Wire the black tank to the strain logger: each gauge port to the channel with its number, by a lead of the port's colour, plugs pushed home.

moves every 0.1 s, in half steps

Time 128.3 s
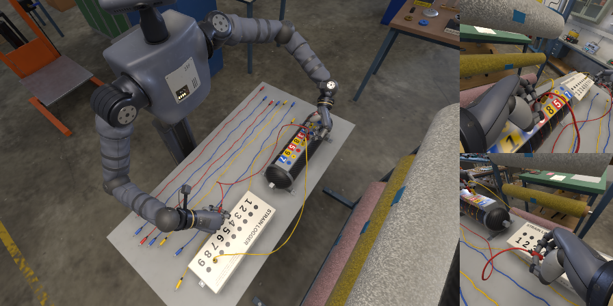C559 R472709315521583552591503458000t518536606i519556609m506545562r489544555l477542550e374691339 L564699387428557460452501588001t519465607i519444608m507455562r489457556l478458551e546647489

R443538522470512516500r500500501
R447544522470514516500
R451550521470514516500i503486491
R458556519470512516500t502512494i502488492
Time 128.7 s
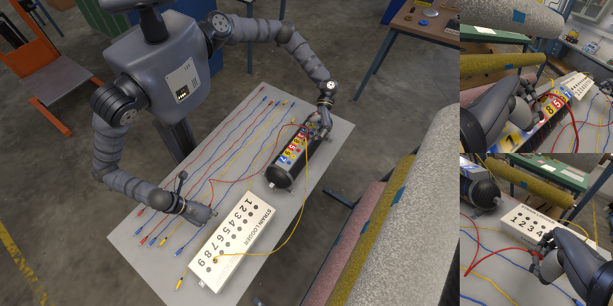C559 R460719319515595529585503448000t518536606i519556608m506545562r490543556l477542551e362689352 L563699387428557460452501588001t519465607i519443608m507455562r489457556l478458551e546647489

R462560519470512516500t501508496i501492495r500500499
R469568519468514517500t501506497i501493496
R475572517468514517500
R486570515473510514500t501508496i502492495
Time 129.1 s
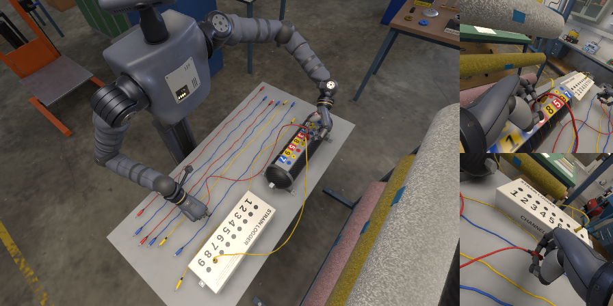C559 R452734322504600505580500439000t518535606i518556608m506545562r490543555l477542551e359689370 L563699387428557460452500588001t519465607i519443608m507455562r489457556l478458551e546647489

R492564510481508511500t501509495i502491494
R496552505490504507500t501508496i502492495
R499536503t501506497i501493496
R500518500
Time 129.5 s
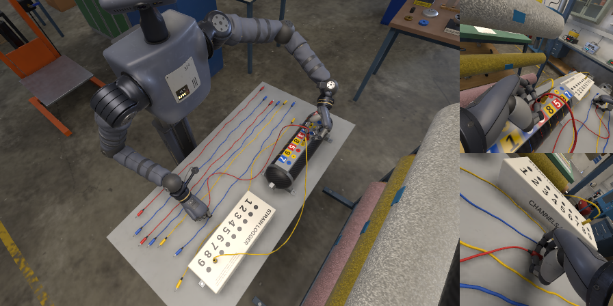C559 R451745323499600496578498437000t518535606i519556608m506545562r490543555l477542551e362690379 L564699387428557460452501588001t518465607i519443608m507455562r489457556l478458551e546647489

hold
Rt501508497i501492496
Rt501510497i502491495
Rt501511496i502490494
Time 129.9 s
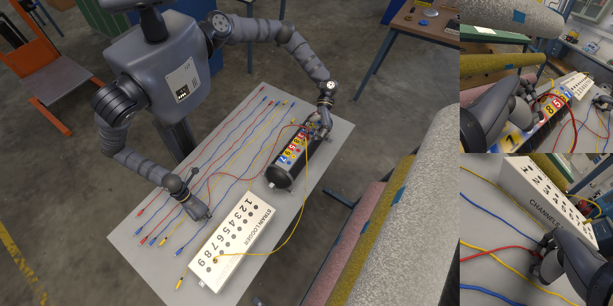C559 R451745323500600496578498437001t518535606i519556608m506545562r490543555l477542551e362690379 L563699387428557460452501588001t518465607i519443608m507455562r489457556l478458551e546647489

Rt502512495i503488493
Rt502513494i503487492
Rt502514493
hold
Rt501511495i502490494
Rt501504498i501496498
Rt500499500i500501500
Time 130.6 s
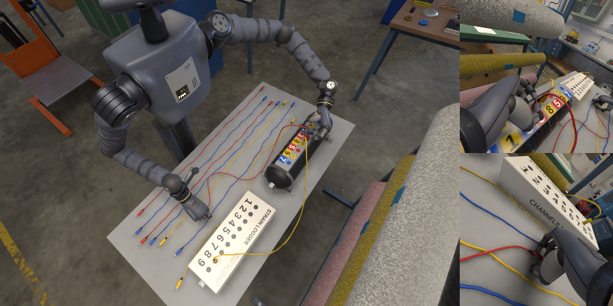C559 R451745323500600496578498437000t518535606i519556608m506545562r490543555l477542551e362690379 L563699387428557460452501588001t518465607i519443608m507455562r489457556l478458551e546647489

Rt500497500i500502500
Rt500496502i499503500
Rt500495502i499504500
Rt500493501i499509500m500499505r500498504l501499504
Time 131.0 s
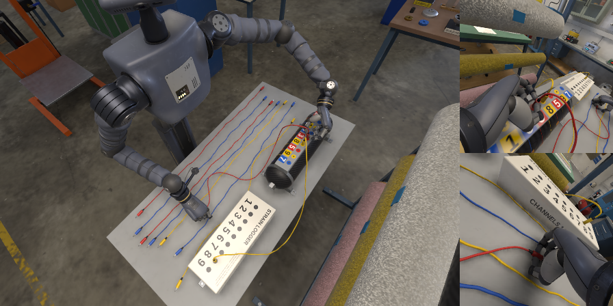C559 R451746323500600496578498437005t518532606i518559608m506545562r490543555l477542551e362690379 L563699387428557460452501588001t518465607i519443608m507455562r489457556l478458551e546647489

Rt499493501i499509500m500498507l501499503
Rt499494501i499508500m500499508r500498507l501498506
Rt499496500m500500506l500500503
Rt500501500i500499500m500500505r500499506l501499505
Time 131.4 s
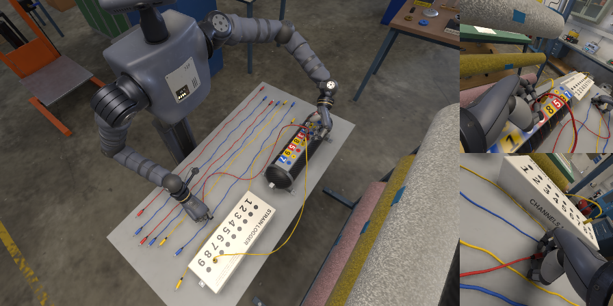C559 R451746323499600496578498437015t517526606i517568607m506544571r490541562l478540556e362690379 L563699387428557460452500588001t518465607i519443608m507455562r489457556l478458551e546647489

Rt500507498i501492498m500500501r500500502l501500502
Rt501513496i502488495m500500497r500500498l501500499
Rt501514495i502487494
Rt501508498i501493498m500500497
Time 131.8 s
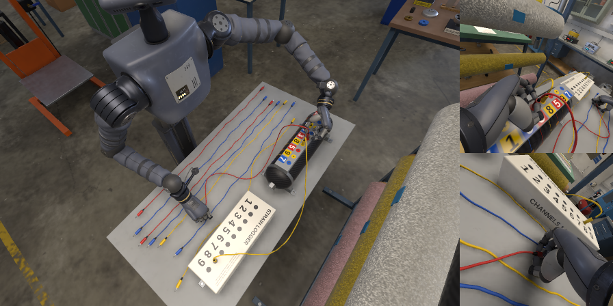C559 R450746323499600496578498437001t518535603i519559604m506544570r490541562l479540556e362690379 L563699387428557460452500588001t518465607i519443608m507455562r489457556l478458551e546647489

Rt500500501i500499501m500500497r500500497l501501498
Rt500497502i500501502m500500497l501501498
R501496502t500498501m500500497r500501497l500501498
R502492503498500501500i500500501m500501498l500500498
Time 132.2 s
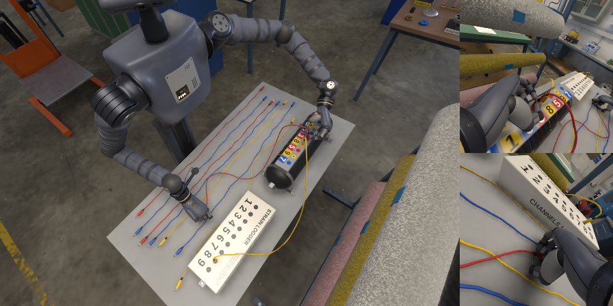C559 R450745323499600496578498437003t518533605i519560606m507544566r490541560l479541554e362690379 L563699387428557460452500588001t518465607i519443608m507455562r489457556l478458551e546647489

R505486514495500503500m500501500r500501499l500500499e500498510
R506480530493500505500i500500501m500500502r500500501l500499501e495496511
R508472548490500510500m500499503r500500503l500499502e495494513
R510468561486500512500t500500501m500499504l501499503e496494515
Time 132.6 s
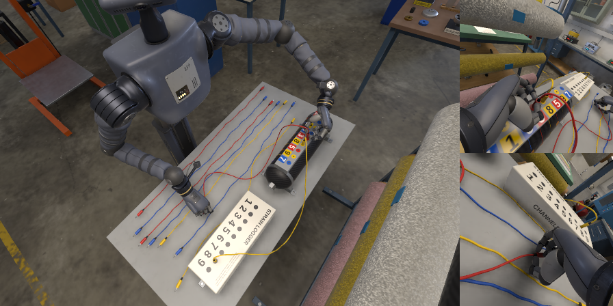C559 R451741329495599491578498437004t518533605i519560607m506544567r490541560l478540554e362689381 L563699387428557460452500588001t518465607i519443608m507455562r489457556l478458551e546647489

R511462570481502515500t500496501i499504500r500500503e502498513
R510462571477502520500m500500503l501500502e509504506
R504470548474500522500r500499502e515510497
R500484514474500522500t500498500i500502500m500500504r500499503l500499502e517514486
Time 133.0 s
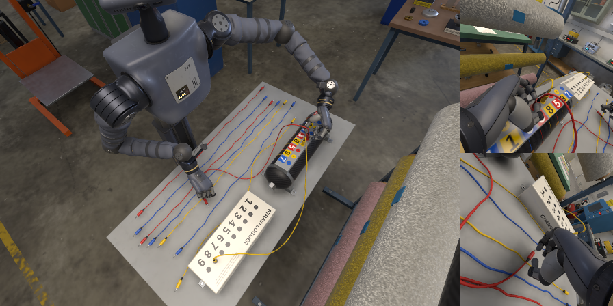C559 R453733342482595475577498437009t518530606i518564607m506543571r490541563l479540557e363690383 L563699387428557460452501588001t518465607i519443608m507455562r489457556l478458551e546647489

R492502467482500517500m500500502r500499503l500500502e511512466
R488518429491500508500m500500502r500500502l500500502e501508451
R487524421e495504450
R491522431e496502455
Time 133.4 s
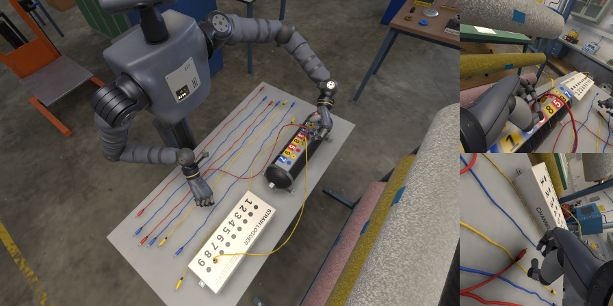C559 R450736330474591467577499437011t518528606i518565607m507543574r490540566l479539559e364692374 L563699387428557460452500588001t518465607i519443608m507455562r489457556l478458551e546647489

R494518446e497500463
R496514462e499500474
R498508479e501500487
Re501500494
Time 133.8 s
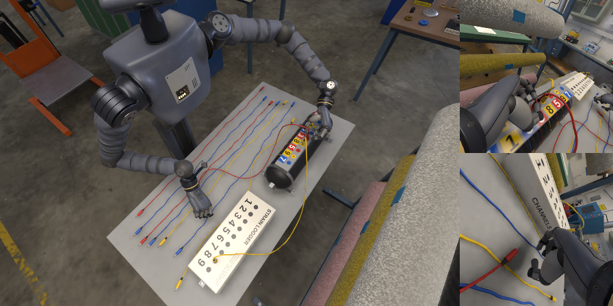C559 R449739321474591467577499437011t518528606i518565607m507543574r490540566l479539559e363692368 L563699387428557460452500588001t518465607i519443608m507455562r489457556l478458551e546647489

R500500500498500501500
hold
hold
hold
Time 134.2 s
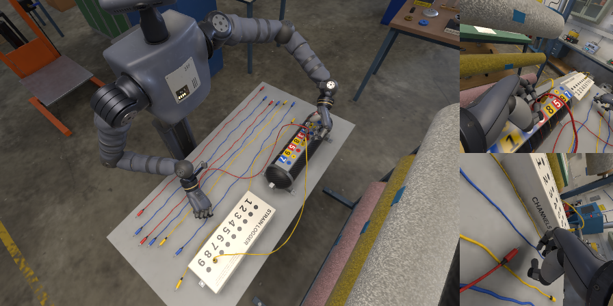C559 R449739321474590466577499437011t518528606i518565607m507543574r490540566l479539559e363692368 L563699387428557460452500588001t518465607i519443608m507455562r489457556l478458551e546647489

hold
hold
hold
hold
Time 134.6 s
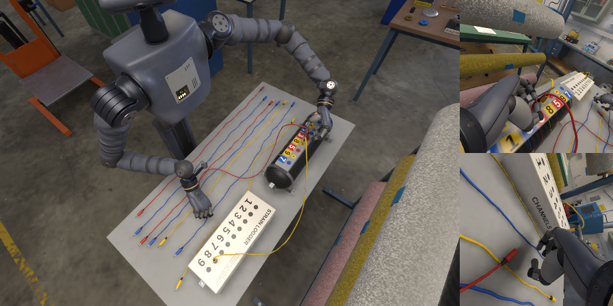C559 R449739321474590466577499437011t518528606i518565607m507543574r490540566l479539559e363692368 L563699387428557460452500588001t518465607i519443608m507455562r489457556l478458551e546647489

hold
hold
R492492503500486500500
R483486504500472500500
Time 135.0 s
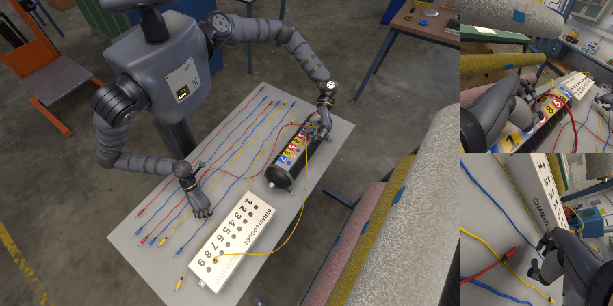C559 R448738321476590464582499443011t518528606i518565607m507543574r490540566l479539559e361691367 L564699387428557460452500588001t518465607i519443608m507455562r489457556l478458551e546647489

R476488504500466500500
R476490504502464499500
R478490507502462499500
R481492508500462500500
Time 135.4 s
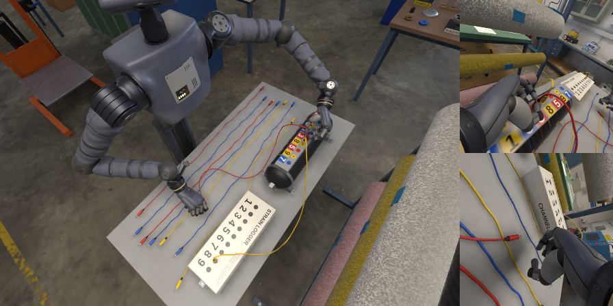C559 R443736322488591460595499468011t518528606i518565607m507543574r490540566l479539559e348680355 L563699387428557460452500588001t518465607i519443608m507455562r489457556l478458551e546647489

R483496507500462500500
R486496507500462500500
R488496508500462500500
R493496507500462500500
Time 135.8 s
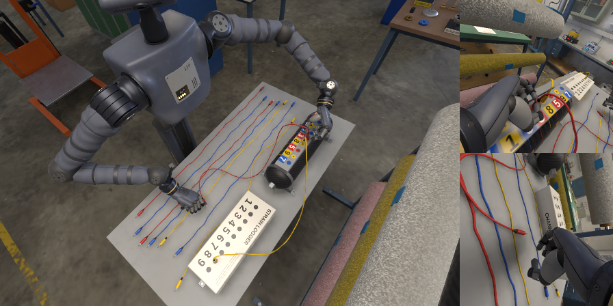C559 R441735324500590457600499496011t518528606i518565607m507543574r490540566l479539559e341667342 L563699387428557460452500588001t518465607i519443608m507455562r489457556l478458551e546647489

R496498508502462499500
R498498508502462499500
R502500511500464500500
R506500513500464500500
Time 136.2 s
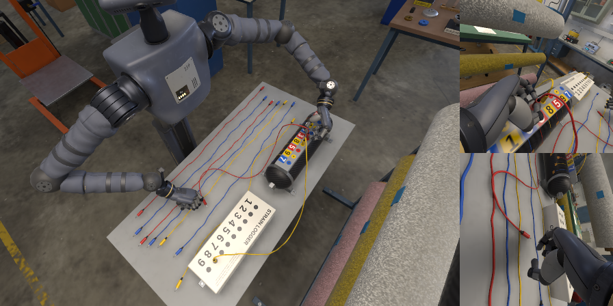C559 R441734326512591459597498525011t518528606i518565607m507543574r490540566l479539559e341656328 L563699387428557460452500588001t518465607i519443608m507455562r489457556l478458551e546647489

R513500513500462500500
R519502514500464500500
R534506518500472500500
R545512523501482502500
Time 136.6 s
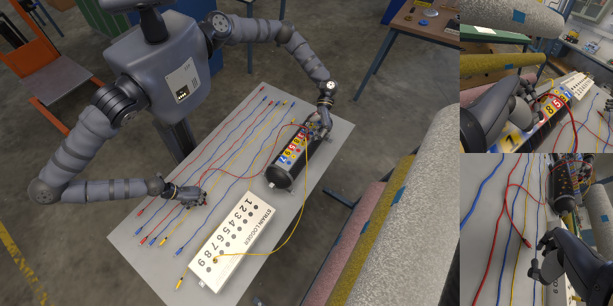C559 R447735330521590463588498547011t518528606i518565607m507543574r490540566l479539559e348653317 L563699387428557460452500588001t518465607i519443608m507455562r489457556l478458551e546647489

R544518521501490502500
R535520515
R518514509502500499500
hold
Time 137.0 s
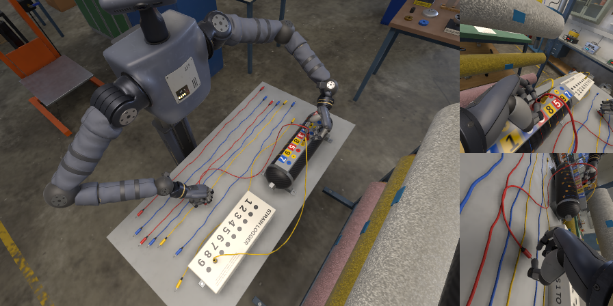C559 R453739332522591464587498550011t518528606i518565607m507543574r490540566l479539559e353661317 L563699387428557460452500588001t518465607i519443608m507455562r489457556l478458551e546647489

hold
hold
hold
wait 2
R496516508498502501500
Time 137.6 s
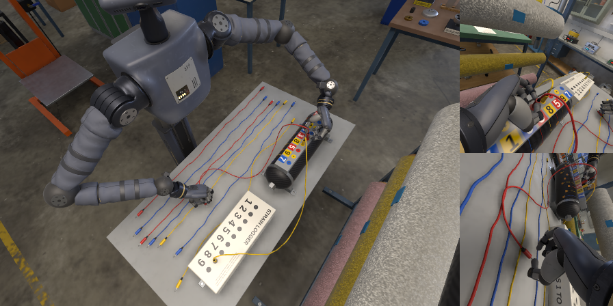C559 R453739333522591465587498549011t518528606i518565607m507543574r490540566l479539559e353661317 L563699387428557460452500588001t518465607i519443608m507455562r489457556l478458551e546647489

R493530515498504501500
R495528511
R499520506
R501512502
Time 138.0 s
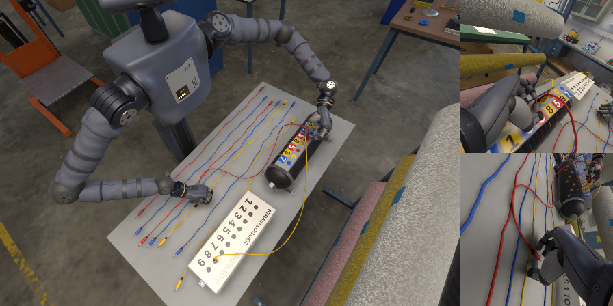C559 R452745335521591464588499548011t518528606i518565607m507543574r490540566l479539559e352665321 L563699387428557460452500588001t518465607i519443608m507455562r489457556l478458551e546647489

R502508499
hold
Rt500500501
Ri499501501
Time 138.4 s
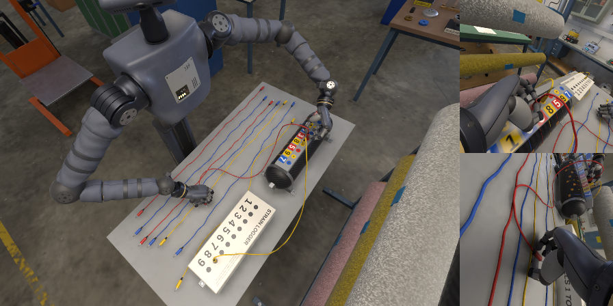C559 R452745335522591464588498548010t517529606i518565607m507543574r490540566l479539559e353665321 L563699387428557460452501588001t518465607i519443608m507455562r489457556l478458551e546647489

hold
Ri499501502
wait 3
R499504498t500504501i500497501
R499502498i500496501
Rt501504500i501495500
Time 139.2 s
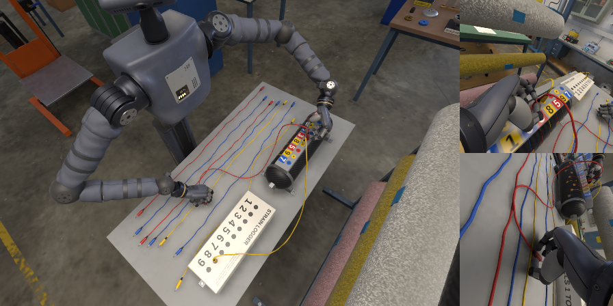C559 R452745335522591464588498548006t517532607i518563608m507543574r490540566l479539559e353665321 L563699387428557460452501588001t518465607i519443608m507455562r489457556l478458551e546647489

R499502498t501503500i501495500
Ri501495500
Rt500502500i500495500
Rt500498500i500499500
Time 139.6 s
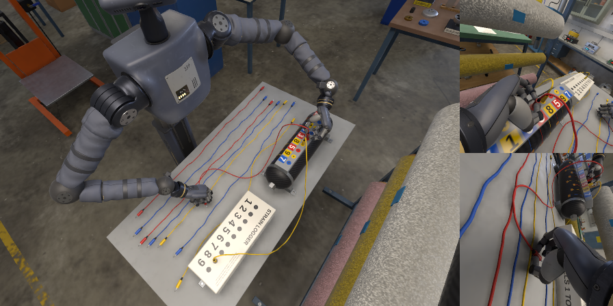C559 R452745335522591464588498548001t517534607i519558608m507543574r490540566l479539559e352665321 L563699387428557460452500588001t518465607i519443608m507455562r489457556l478458551e546647489

Rt500501498i500498498m500500499r500500499l500500499
Rt501502498m500500497r500500497l500500497
Rt501504498i501497499
Rt500502500i500498500m500500497r500500497
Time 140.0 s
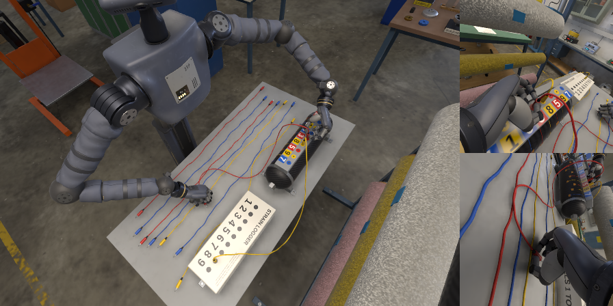C559 R452745335521591464588499548001t518534605i519557607m507543572r490540564l478539557e352665321 L563699387428557460452500588001t518465607i519443608m507455562r489457556l478458551e546647489

Rt500501500m500500497r500500497l501501498
Rm500500497
Rr500501498
Rl500500499
Rt500503499i500497499m500501499r500501499
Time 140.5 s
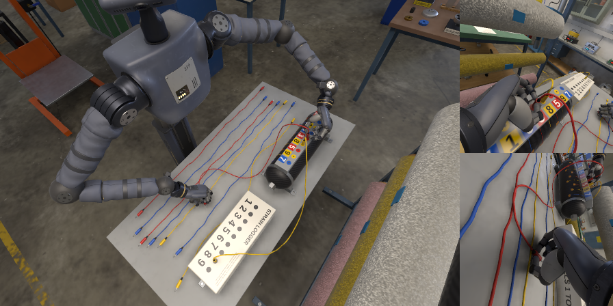C559 R452745335521591464588499548001t518534606i518557607m507543568r490541560l479540555e352665321 L563699387428557460452500588001t518465607i519443608m507455562r489457556l478458551e546647489

R503494498t501506498i501494498
R508482494t501510495i502490495m500501499r499501499l500500499
R517466489m500500497r499501498l500501498
R525452483t500506497i501494497m500500497r500501497
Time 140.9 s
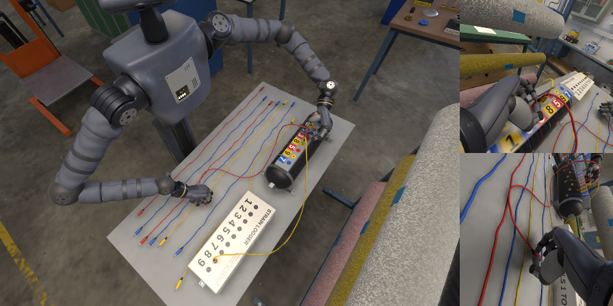C559 R453742334521591463588499548001t518535606i519557608m507544567r490542560l479540554e353663319 L563699387428557460452500588001t518465607i519443608m507455562r489457556l478458551e546647489

R532440476503502501500m500500497l500501498
R542430469510506500500m500501498r500501498
R550426466520510501500
R551428468527514504500
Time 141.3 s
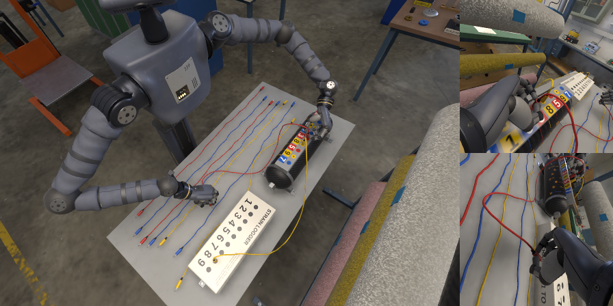C559 R462726327520593470590495544001t517535606i518557608m507545563r490543557l478542551e359658309 L563699387428557460452500588001t518465607i519443608m507455562r489457556l478458551e546647489

R547434470531516503500
R544440475534516504500
R540446480534516504500
R538450481534516504500
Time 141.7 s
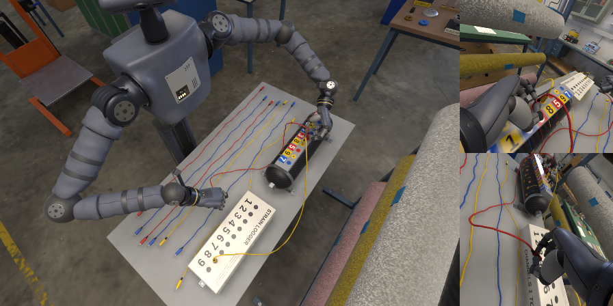C559 R471713322514599491595489531001t517535606i518557608m507545563r490543557l478542551e366654303 L563699387428557460452500588001t518465607i519443608m507455562r489457556l478458551e546647489

R536454482533516502500
R535460484531516503500
R533464485532516505500
R531468486532516505500
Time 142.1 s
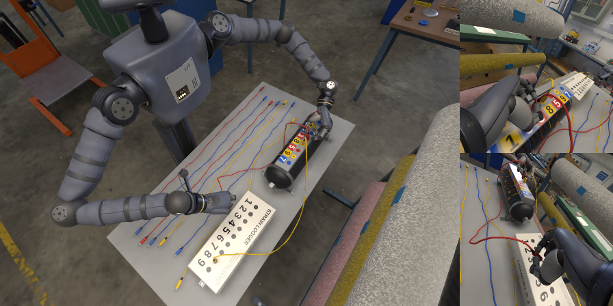C559 R479704319512598514598486516001t517535606i518557608m507545563r490543557l478542551e371654300 L563699387428557460452500588001t518465607i519443608m507455562r489457556l478458551e546647489

R530472487533516502500
R529476490533516502500
R527482489532516505500
R528488488532516505500
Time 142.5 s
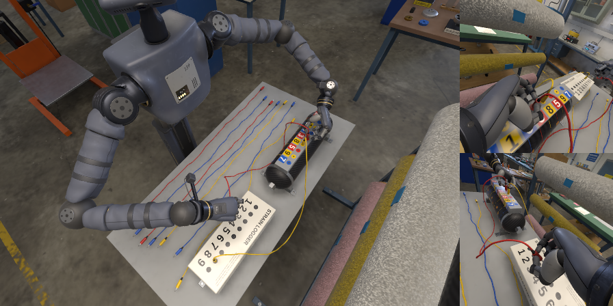C559 R485698317512592537599487500001t517535606i518557608m507545563r490543557l478542551e376657299 L563699387428557460452500588001t518465607i519443608m507455562r489457556l478458551e546647489

R528494488531516503500
R527500489531516503500
R525508490531516503500t501505498i501494496r500500499l500500499
R524518489531516503500
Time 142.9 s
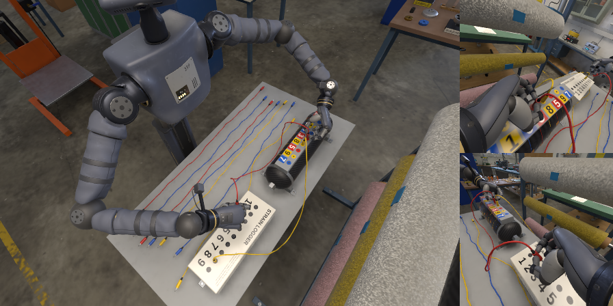C559 R491698316516581556598491485001t517535606i518557608m507545563r490543556l478542551e381662300 L563699387428557460452500588001t518465607i519443608m507455562r489457556l478458551e546647489

R524532489532516505500
R524548489532516505500
R521560488527514504500
R516566491517510500500
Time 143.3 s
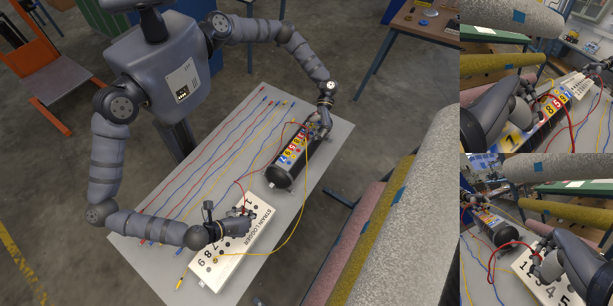C559 R496707313521566572596499473001t517535606i519557608m507545563r490543556l478542550e386670304 L563699387428557460452500588001t518465607i519443608m507455562r489457556l478458551e546647489

R509564496510506500500t501507497i502492495
R506552498t501508497i502491495
R502534499t501507497i502492495
R500514500t501506498i501493496m500500499
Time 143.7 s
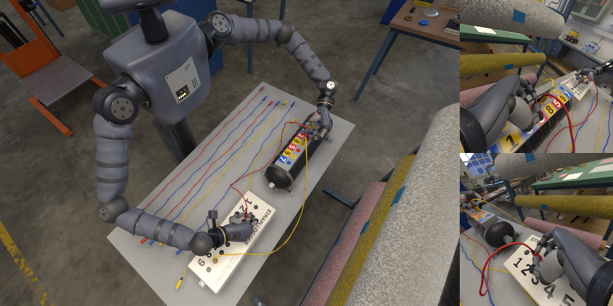C559 R498718313523563575596500470001t518535606i519557608m507545563r490543556l478542550e389676308 L563699387428557460452500588001t518465607i519443608m507455562r489457556l478458551e546647489

Rt501505498i501494496
hold
hold
hold
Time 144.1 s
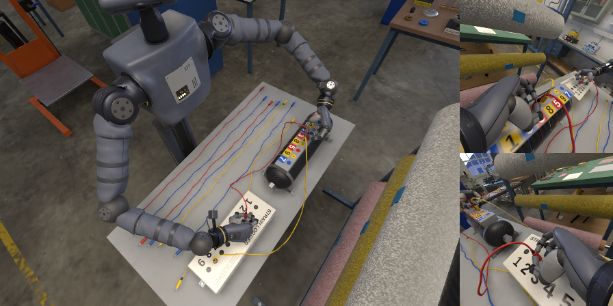C559 R498718313523563574596500470001t518535606i520557608m507545562r490543556l478542550e389676308 L563699387428557460452500588001t518465607i519443608m507455562r489457556l478458551e546647489

hold
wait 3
R501508497496500501500
R499516496494500502500
R499516498496500501500
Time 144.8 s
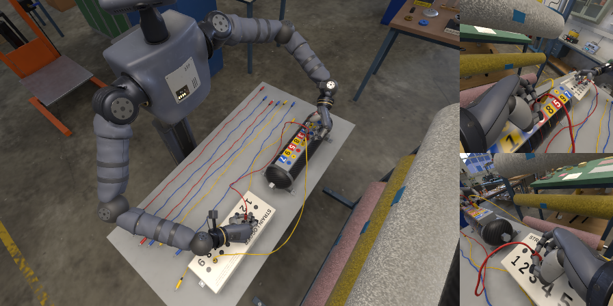C559 R497720312522565573596500470001t518535606i520557608m507545562r490543556l478542550e389676308 L563699387428557460452500588001t518465607i519443608m507455562r489457556l478458551e546647489

R500514500
R502510499
R502506499
R500504500e501494494
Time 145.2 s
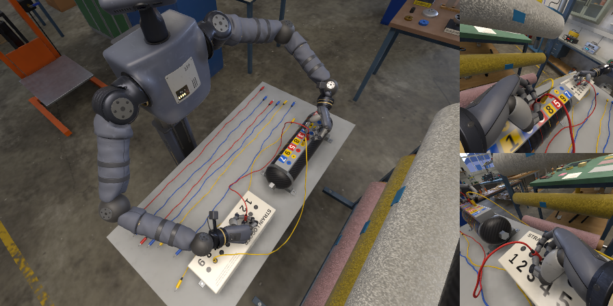C559 R497722312523566572596500470001t518535606i520556607m507545562r490543556l478542550e390677309 L563699387428557460452500588001t518465607i519443608m507455562r489457556l478458551e546647489

Re501494494
hold
hold
Ri500493496
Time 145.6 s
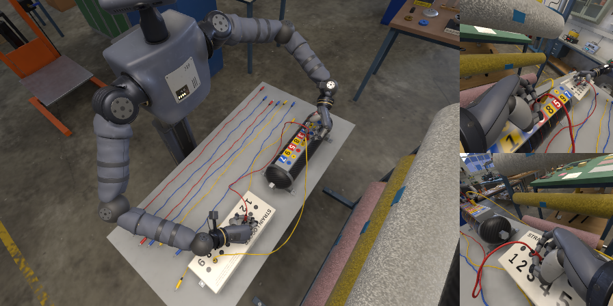C559 R497723312523566572596500470001t518535606i520556607m507545562r490543556l478542550e390676308 L563699387428557460452500588001t518465607i519443608m507455562r489457556l478458551e546647489

Rt501507497i501492495
Rt501509496i501491494
Rt501510495i502489493
Rt500506498i501493496
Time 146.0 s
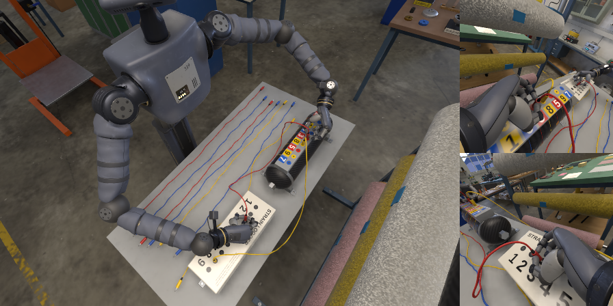C559 R497723312523566572596500470001t518535606i519556607m507545562r490543556l478542550e390676308 L563699387428557460452500588001t518465607i519443608m507455562r489457556l478458551e546647489

Rt501507497i502492495
Rt501509496i502491494
Rt501510495i502489493
Rt500506498i501493496
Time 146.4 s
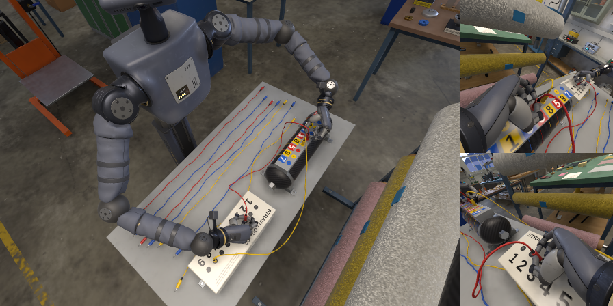C559 R497723312522566572596500471001t518535606i519556607m507545562r490543556l478542550e390676308 L563699387428557460452500588001t518465607i519443608m507455562r489457556l478458551e546647489

Rt500507497i501492495
Rt501509496i502491494
Rt501510496i502490494
Rt501511495i502489493
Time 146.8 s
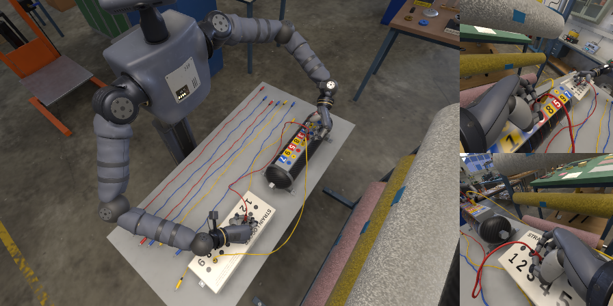C559 R497723312522566572596500471001t518535606i519557607m507545562r490543556l478542550e390676308 L563699387428557460452500588001t518465607i519443608m507455562r489457556l478458551e546647489

Rt500508497i501491495
Rt500507497
hold
Rt500505498i500493496
